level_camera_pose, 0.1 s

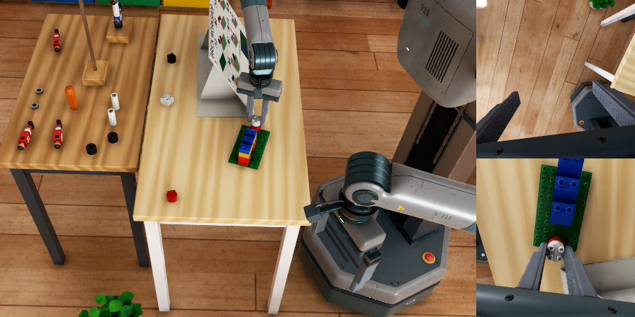R 117 1297 1172, 0 100 0, -96 0 28, 30. L 238 962 515, 0 100 0, -44 0 90, 128. Base. Camera 1365, 4 79 61, 100 -5 0
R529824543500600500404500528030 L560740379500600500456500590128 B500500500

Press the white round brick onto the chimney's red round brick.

R529826543500600500404500528020
